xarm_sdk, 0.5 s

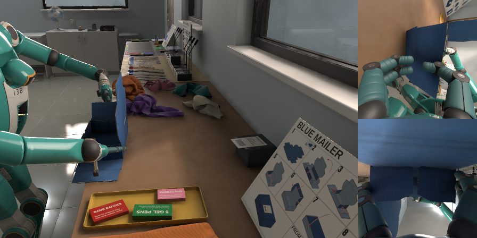R 418 -112 31, 0 86 -51, -100 -5 -8, 126, tips 0 -95 131, 12 80 141, -12 82 140. L 441 200 91, 21 -85 -49, -2 -51 86, 15, tips 0 17 128, 12 -15 129, -12 -15 129. Base. Camera 584 -1135 576, 13 92 -38, 99 -14 0
right.set_servo_cartesian([417.9, -112.2, 30.6, -171.4, 59.2, -79.8])
right.set_gripper_position(850)
right.move_thumb(0.0, -95.3, 131.1)
right.move_index(11.5, 80.3, 141.1)
right.move_middle(-11.5, 82.3, 140.4)
left.set_servo_cartesian([440.9, 199.8, 91.1, 119.7, -7.2, 9.8])
left.set_gripper_position(101)
left.move_thumb(0.0, 17.0, 127.5)
left.move_index(11.5, -14.8, 129.0)
left.move_middle(-11.5, -15.3, 128.7)
base.move(0.0, 0.0, 0.0)

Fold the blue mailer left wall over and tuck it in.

right.set_servo_cartesian([417.7, -112.3, 30.0, -170.7, 59.3, -79.2])
right.move_thumb(0.0, -77.8, 141.5)
right.move_index(11.5, 68.3, 146.1)
right.move_middle(-11.5, 63.3, 147.4)
left.set_servo_cartesian([451.4, 175.7, 86.6, 118.1, -8.0, 11.9])
left.set_gripper_position(158)
left.move_thumb(0.0, 22.2, 130.7)
left.move_index(11.5, -17.8, 131.0)
left.move_middle(-11.5, -18.2, 130.7)
base.move(0.1, 0.0, 0.0)
